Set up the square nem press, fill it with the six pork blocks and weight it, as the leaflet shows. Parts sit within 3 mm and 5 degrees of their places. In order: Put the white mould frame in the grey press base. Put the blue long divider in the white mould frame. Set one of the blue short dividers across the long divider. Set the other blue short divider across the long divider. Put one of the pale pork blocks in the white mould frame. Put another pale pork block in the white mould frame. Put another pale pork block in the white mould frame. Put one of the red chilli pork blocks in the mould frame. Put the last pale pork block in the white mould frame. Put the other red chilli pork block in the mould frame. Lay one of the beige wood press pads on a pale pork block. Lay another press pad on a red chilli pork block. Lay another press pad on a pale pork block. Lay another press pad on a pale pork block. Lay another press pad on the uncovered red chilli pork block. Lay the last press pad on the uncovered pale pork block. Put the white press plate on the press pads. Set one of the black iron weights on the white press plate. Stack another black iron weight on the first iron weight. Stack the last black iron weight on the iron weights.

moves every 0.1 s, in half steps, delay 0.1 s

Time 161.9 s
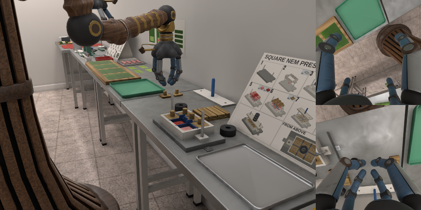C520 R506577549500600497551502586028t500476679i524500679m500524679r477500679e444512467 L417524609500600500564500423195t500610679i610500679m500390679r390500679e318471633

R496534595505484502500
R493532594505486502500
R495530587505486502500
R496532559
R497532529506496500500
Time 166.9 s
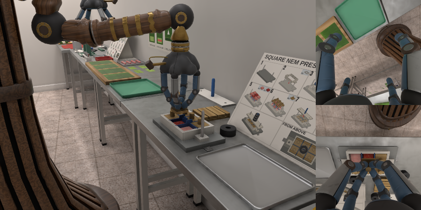C520 R515578471499600501536500593012t500485679i516500679m500517679r484500679e411511473 L417524609500600500564500423195t500610679i610500679m500390679r390500679e318471633

hold
hold
hold
R499512498499500498500
R501522496
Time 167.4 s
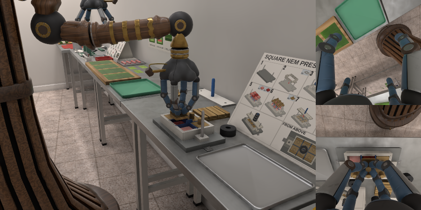C520 R514582471500600500536500593012t500485679i516500679m500517679r484500679e410511473 L417524609500600500564500423195t500610679i610500679m500390679r390500679e318471633

R499526496i487499493m501485492
R499524498
R499516498
hold
hold
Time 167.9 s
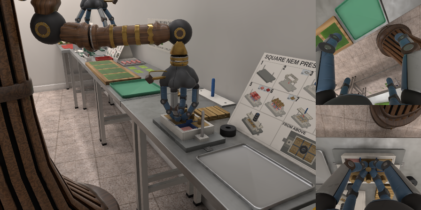C520 R514588471500600500536500593012t500485679i516500679m500517679r484500679e410511473 L417524609500600500564500423195t500610679i610500679m500390679r390500679e318471633

hold
hold
R499502498t500505497i493500497m500492496r506500497
R499504498t500501500i499500500m500499500r501500500
Rt500499500i501500500m500501500r499500500
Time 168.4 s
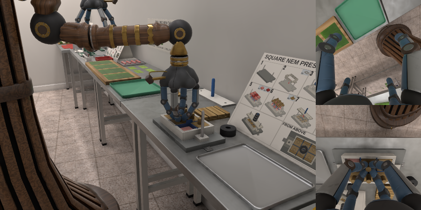C520 R514588471500600500536500593013t500485679i516500679m500517680r484500679e410511473 L417524609500600500564500423195t500610679i610500679m500390679r390500679e318471633

Rt500498500i502500500m500502500r498500500
Rt500498499i502500499m500502499r498500499
Rt500497499i503500499m500503499r497500499
Rt500493500i506500500m500506500r493500500
Rt500494500m500505500r495500501
Ri504500500m500503500r497500501
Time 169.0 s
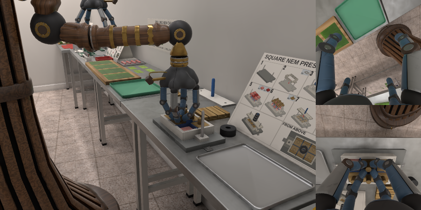C520 R514588471500600500536500593022t500480679i520500679m500521679r479500678e410511473 L417524609500600500564500423195t500610679i610500679m500390679r390500679e318471633

Rt500499500
R499496498m500501500
R500480500
R500460506
R501450534500496500500
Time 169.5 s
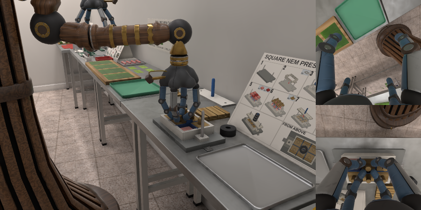C520 R514587471500600500536500593028t500476679i524500679m500524679r476500679e410511473 L417524609500600500564500423195t500610679i610500679m500390679r390500679e318471633

R503450561500490500500e509502501
R502448578501486502500e517504500
R502446584501486502500
R504448588501486502500
R504450590502486499500
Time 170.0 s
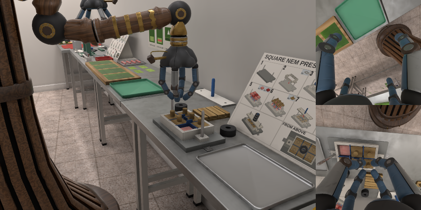C520 R515572488500600499527501596029t500476679i524500679m500524679r476500679e412511473 L417524609500600500564500423195t500610679i610500679m500390679r390500679e318471633

R504458594503486501500
R503468597503486501500
R504478601503486501500
R503484603503484501500
R505492602503484501500
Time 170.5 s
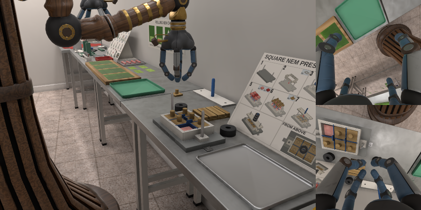C520 R516562515501600499514501599029t500476679i524500679m500524679r476500679e426513468 L417524609500600500564500423195t500610679i610500679m500390679r390500679e318471633

R505498602503484501500
R505506602503484501500
R505514602504484501500
R504524601504484501500e601476511
R503534599504486501500
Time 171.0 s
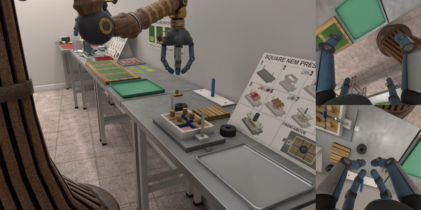C520 R518563544500600498499502600029t500476679i524500679m500524679r476500679e452511466 L418524609500600500564500423195t500610679i610500679m500390679r390500679e318471633

R505544592504486501500
R504552590504486501500
R505558585504488501500
R504560582504488501500
R503560580506488500500
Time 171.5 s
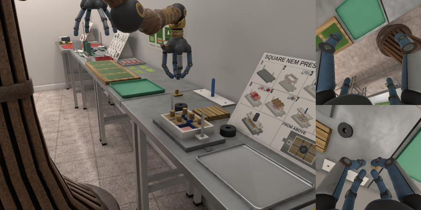C520 R519576569500600498486502599029t500476679i524500679m500524679r476500679e474502476 L418524609500600500564500423195t500610679i610500679m500390679r390500679e318471633

R504558571506488500500
R503550545504492501500
R502540523
R502522506
R501506497504500499500
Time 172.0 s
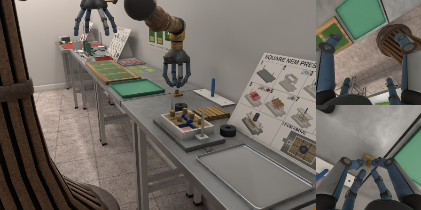C520 R520591585500600498478501598029t500476679i524500679m500524679r476500679e482494492 L417524610500600500564500423195t500610679i610500679m500390679r390500679e318471633

hold
hold
hold
hold
R499510498
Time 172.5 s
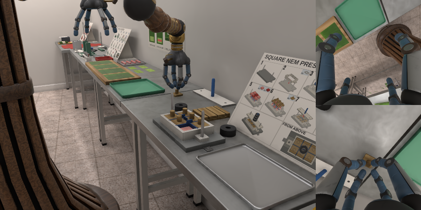C520 R520592585500600500478500598029t500476679i524500679m500524679r476500679e482495492 L417524609500600500564500423195t500610679i610500679m500390679r390500679e318471633

R499520496
R501522496
R501520497t500503500i498500500m500497500r503500500
R499514498t500505500i495500500m500495500r505500500
R497506499t500505500m500495500r506500500
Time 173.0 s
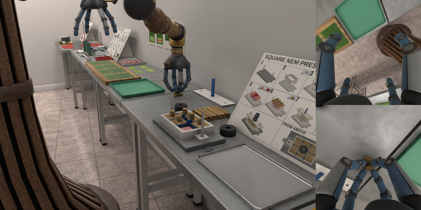C520 R520597585500600500478500598026t500477679i523500679m500523679r477500679e482494493 L417524609500600500564500423195t500610679i610500679m500390679r390500679e318471633

R499500496t500505500i495500500m500494500r506500500
Rt500505500i495500500m500494500r506500500
Rt500505500i495500500m500494500r506500500
Rt500501499i498500499m500498499r502500499
Rt500504497i494500496m500493495r507500495
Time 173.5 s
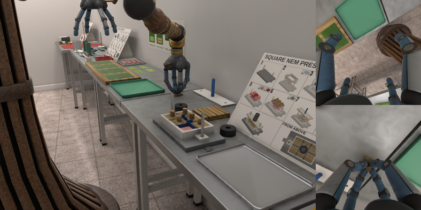C520 R520597586500600500478500598015t500483680i518500680m500517681r484500681e481494494 L417524609500600500564500423195t500610679i610500679m500390679r390500679e318471633

Rt500508495i489500493m500488492r512500492
R499496496t500510494i486500492m500486491r515500491
R500476494m500487493r514500493
R500456489t500509495i487500493r513500493
R501444466
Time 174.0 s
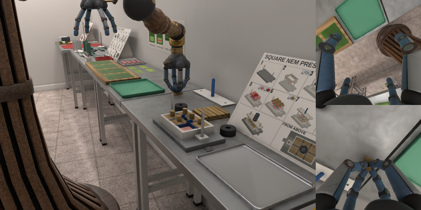C520 R520594585500600500478500598013t500484678i517500678m500516678r485500679e481495492 L418524609500600500564500423195t500610679i610500679m500390679r390500679e318471633

R499442439e488526436
R500438422
R501436415498502501500
R501436413
R501438413
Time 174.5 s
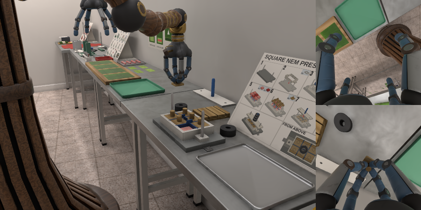C520 R520578567501600501479499598013t500484678i517500678m500516679r485500679e474503475 L417524609500600500564500423195t500610679i610500679m500390679r390500679e318471633

R502444410498502501500
R500450404
R500460398
R501470396
R500482394496502501500
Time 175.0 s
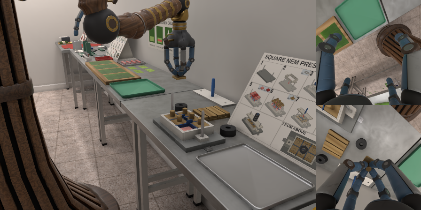C520 R520564542500600502480498598013t500484678i517500678m500516679r485500679e454510464 L417524609500600500564500423195t500610679i610500679m500390679r390500679e318471633

R500490392
R501496389496502499500
R501500389
R501506389
R502510391
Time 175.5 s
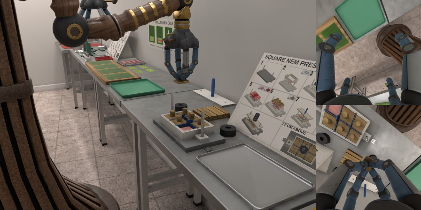C520 R520562514500600501481499598013t500484678i517500678m500516679r485500679e429513468 L417524609500600500564500423195t500610679i610500679m500390679r390500679e318471633

R502514391497502499500e458496519
R502520391e466496518
R502526393e477496512
R501532396498502501500e486496507
R501538396
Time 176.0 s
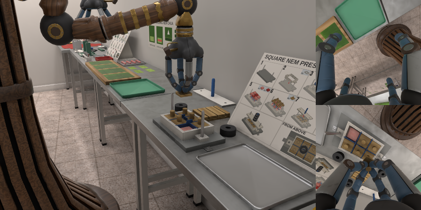C520 R520567485500600501482499598013t500484678i517500678m500516679r485500679e418512473 L417524609500600500564500423195t500610679i610500679m500390679r390500679e318471633

R502540397497502499500
R501538406
R500536417
R500536445
R499534473
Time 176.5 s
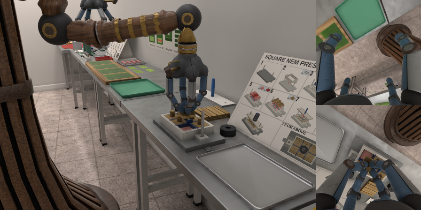C520 R520578461501600501484499599013t500484678i517500678m500516678r485500679e416512473 L417524609500600500564500423195t500610679i610500679m500390679r390500679e318471633

R499522492
hold
hold
hold
R499512498
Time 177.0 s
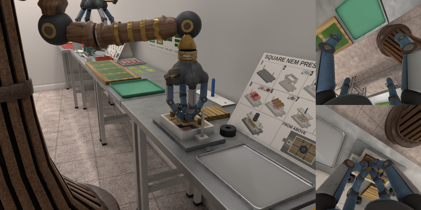C520 R520582459501600500484500599013t500484678i517500678m500516679r485500679e416512473 L418524609500600500564500423195t500610679i610500679m500390679r390500679e318471633

R501524497
R501526497
R499524498
R499514498m501487494
hold
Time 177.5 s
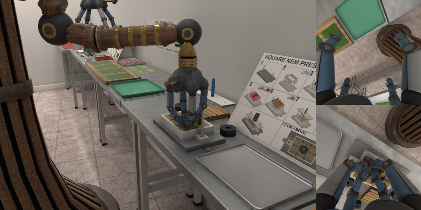C520 R520587459500600500483500599013t500484678i517500678m500516679r485500679e417512472 L418524609500600500564500423195t500610679i610500679m500390679r390500679e318471633

hold
hold
R499502498t500506497i490500495m501490495r510500495
R499504498t500502499i496500498m500497498r503500498
Rt500499500i501500500m500501500r499500500e505500507
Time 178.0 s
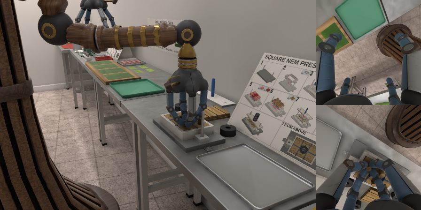C520 R520588459501600500483500599013t500484679i517500679m500516679r485500679e417512472 L417524609500600500564500423195t500610679i610500679m500390679r390500679e318471633

Rt500499500i501500500m500501500r499500500
R499502498t500498500i502500500m500502500r498500500
Rt500498500i502500500m500502500r498500500
Rt500494500i506500500m500507500r493500500
Rt500495500i505500500m500506500
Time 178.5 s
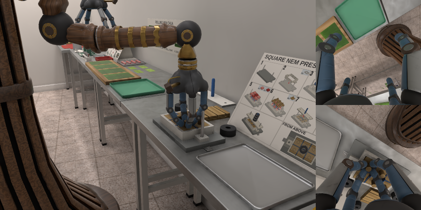C520 R520588459501600500483500599019t500481679i520500679m500519679r482500679e417512473 L417524609500600500564500423195t500610679i610500679m500390679r390500679e318471633

Ri503500500m500504500
hold
hold
R499478498
R500460500500502500500
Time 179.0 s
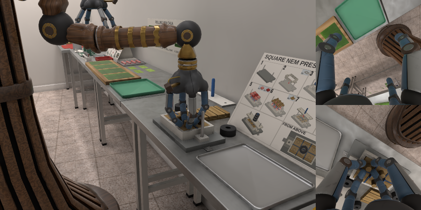C520 R520588459501600500484500599027t500476679i524500679m500523679r476500679e417512473 L417524609500600500564500423195t500610679i610500679m500390679r390500679e318471633

R505462515500506500500
R513472538502508499500
R525478563502510499500
R534484583502512499500
R536488595502512499500
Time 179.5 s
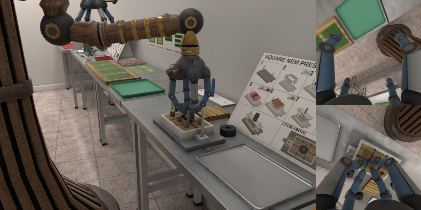C520 R524579470502600500491500600028t500476679i524500679m500523679r476500679e418512472 L417524609500600500564500423195t500610679i610500679m500390679r390500679e318471633

R537490597504512499500
R536490595503512497500
R536490595503512497500
R537490597506514498500
R537490597506514498500
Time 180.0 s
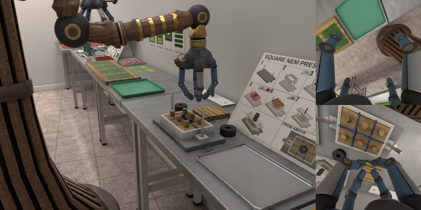C520 R535577497503600501503499600028t500476679i524500679m500523679r476500679e431513466 L417524609500600500564500423195t500610679i610500679m500390679r390500679e318471633

R536490595506514498500
R536490595506514498500e594486477
R537488597505514496500e602480483
R536488595505514496500
R537488597506512498500
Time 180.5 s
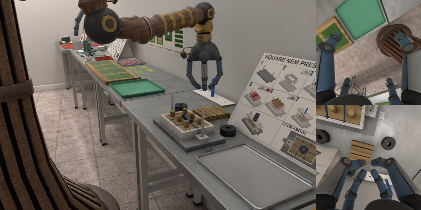C520 R545574524506600501517498599028t500476679i524500679m500523679r476500679e455510460 L418524609500600500564500423195t500610679i610500679m500390679r390500679e318471633

R537488597506512498500
R537488597506514498500
R537488599506514498500
R537488599506514498500
R536488595506514498500
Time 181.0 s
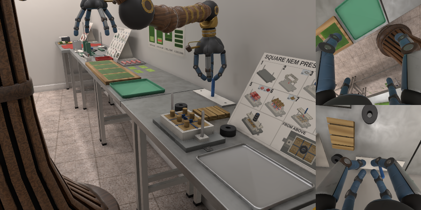C520 R556572551507600502529496596028t500476679i524500679m500523679r476500679e481500468 L418524609500600500564500423195t500610679i610500679m500390679r390500679e318471633

R533488586505512496500
R526490573505510496500
R517504547
R507518521504502499500
R503516503
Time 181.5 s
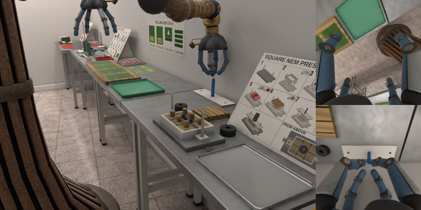C520 R563572570509600503538494592028t500476679i524500679m500523679r476500679e494489484 L418524609500600500564500423195t500610679i610500679m500390679r390500679e318471633

hold
hold
hold
R499518498
R499538498
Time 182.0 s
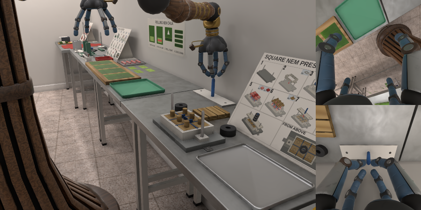C520 R563574570510599504538492592028t500476679i524500679m500523679r476500679e494489484 L417524609500600500564500423195t500610679i610500679m500390679r390500679e318471633

R497544497
R497538497t500503500i497500500m500497500r503500500
R499524496t500505500i495500500m500495500r506500500
R499510498t500505500m500494500
Rt500505500i495500500m500494500r506500500
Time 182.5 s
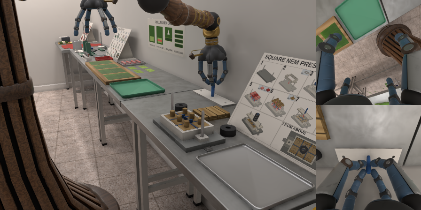C520 R563584570510599504538493592021t500480679i521500679m500521679r479500679e493489487 L418524609500600500564500423195t500610679i610500679m500390679r390500679e318471633

Rt500505500i495500500m500494500r506500500
Rt500505500i495500500m500494500r506500500
Rt500500499i494500500m500496499r507500499
Rt500504498i494500497m500493496r507500496
Rt500511493i485500490m500483489r516500489
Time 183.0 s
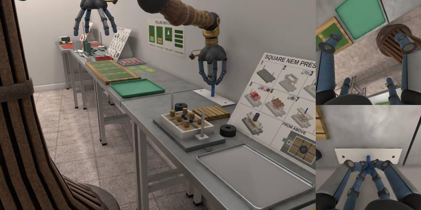C520 R563584570510599504538492592013t500483679i516500680m500516680r485500681e493489487 L417524609500600500564500423195t500610679i610500679m500390679r390500679e318471633

R499496496t500518490i476500483m500475483r525500483
R498478494t500518489i474500482m500473482r527500482
R496458489m500474483e506502481
R486454467i475501484
R475460441
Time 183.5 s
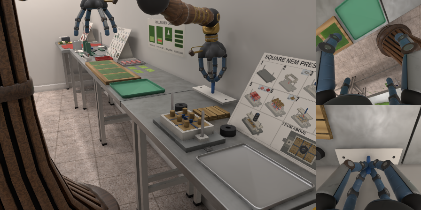C520 R563578568510599504538492592010t500485678i515499678m500514679r486500679e493490484 L418524609500600500564500423195t500610679i610500679m500390679r390500679e318471633

R468462422
R463462413
R461462408
R461462408
R461462410
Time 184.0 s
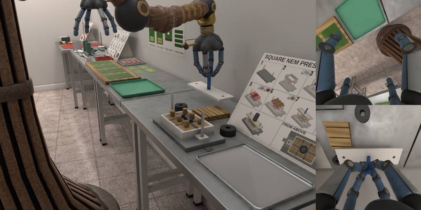C520 R553568547510599505538491592010t500485678i515500678m500514679r486500679e477502467 L417524609500600500564500423195t500610679i610500679m500390679r390500679e318471633

R460464410498498501500
R460466406
R460468406
R460470406
R458474405
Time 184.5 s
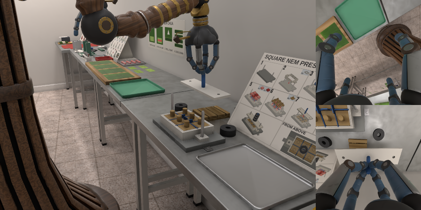C520 R542558523511599506537491593010t500485678i515500678m500514679r486500679e453511461 L417524609500600500564500423195t500610679i610500679m500390679r390500679e318471633

R457476403
R459478402496498501500
R459482402
R459482402e437498527
R459482402e444496528
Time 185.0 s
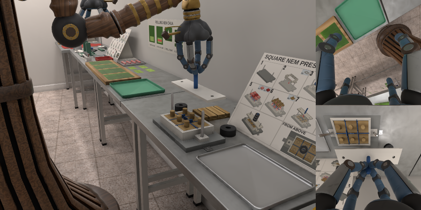C520 R530552497510599506536491593009t500485678i515500678m500514679r486500679e429513467 L417524609500600500564500423195t500610679i610500679m500390679r390500679e318471633

R459484404e453494523
R463486415i475500483m499475483r525499483e464494517
R470492428
R481508454
R492522477
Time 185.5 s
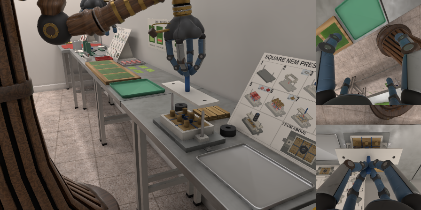C520 R521549476510599505536491593009t500485678i515499678m500514679r486500679e415511474 L417524609500600500564500423195t500610679i610500679m500390679r390500679e318471633

R497518492
R499506498498498501500
hold
R499498498500500500500
R499500496
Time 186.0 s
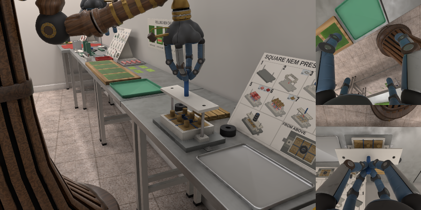C520 R520552474510599504535493593009t500485678i515499678m500514678r486500679e414511474 L418524609500600500564500423195t500610679i610500679m500390679r390500679e318471633

R499512498498502501500
R500528500497502503500
R500542500497502503500
R501550497
R499546496
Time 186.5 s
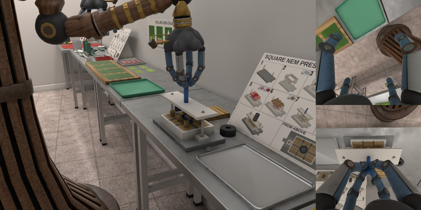C520 R521560475508600502537495593009t500485678i515499678m500514678r486500679e414511474 L418524609500600500564500423195t500610679i610500679m500390679r390500679e318471633

R499536496
R499518496
R499504498
hold
hold
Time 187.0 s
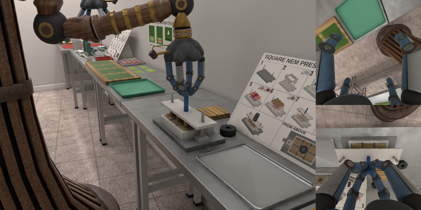C520 R521566474508600502537495593009t500485678i515499678m500514678r486500679e412511474 L417524609500600500564500423195t500610679i610500679m500390679r390500679e318471633

R499502498t500514492i481500488m499481489r520499488
R499504498t500505498i493500497m500493497r507500497
Rt500499500i501500500m500501500r499500500
Rt500499500i501500500r499500500
Rt500498499i502500499m500502499r498500499
Rt500498499i502500499m500502499r498500499
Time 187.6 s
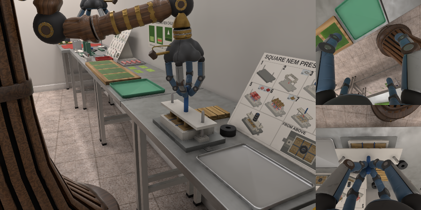C520 R521567474508600502537495593013t500483679i517499679m500516679r484500679e412511474 L417524609500600500564500423195t500610679i610500679m500390679r390500679e318471633

Rt500494500i506500500m500507500r493500500
R499500496t500493500i507500500m500508500r492500500
Rt500496501i505500501m500506501r494500501
Rr497500500
R499496498t500497500i503501500m500504500r497500500e503500508
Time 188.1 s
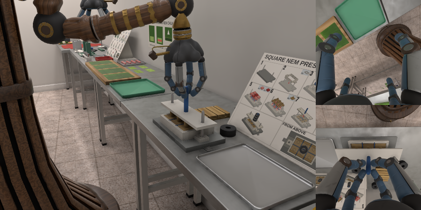C520 R520567474508600502537495593028t500476679i524499678m500523679r476500679e412511474 L417524609500600500564500423195t500610679i610500679m500390679r390500679e318471633

R499476498t500491500i508501500m500509500r491500500
R499456498t500486500i514501500m500514500r486500500
R499448503500498500500t500484500i517500500m500517500r483500500
R500450511501496502500m500512500
R501464538499490503500
